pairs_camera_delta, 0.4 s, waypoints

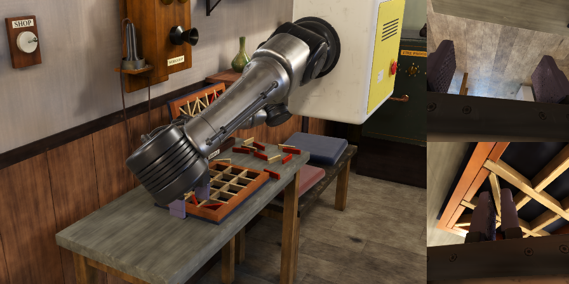R -73 121 1445, -1 94 35, 97 -8 23, 11. L -56 146 1121, 1 93 36, 52 -31 80, 94. Camera 668, -1 -94 -35

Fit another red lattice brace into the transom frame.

R: position x=+103 y=-52 z=+106 rotation rx=+0.1 ry=-10.0 rz=-3.8 | L: position x=+0 y=+0 z=+0
